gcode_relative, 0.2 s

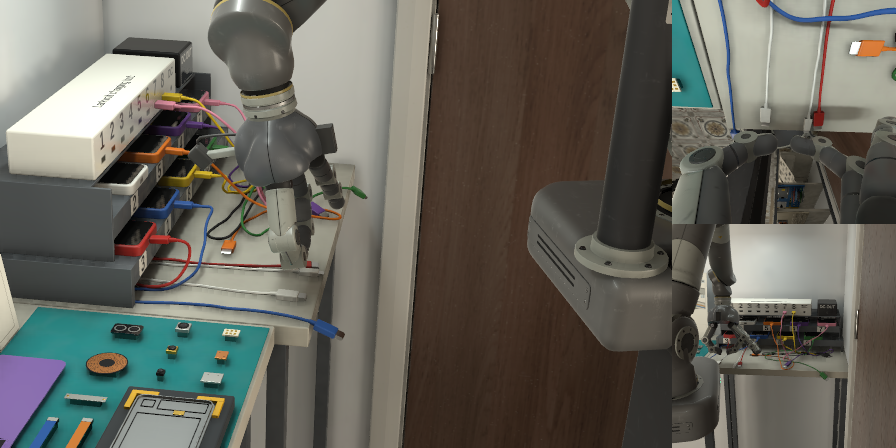R 173 440 896, -4 -21 -98, 96 -27 2, 14, tips 0 -20 158, 30 121 161, 0 18 160, -30 124 157. Base. Camera -944 607 1415, 90 -17 -39, -17 -99 4

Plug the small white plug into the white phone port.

G91 G1 X7.3 Y2.4 Z-0.7 A0.0 B-0.8 C-1.7 S14.4
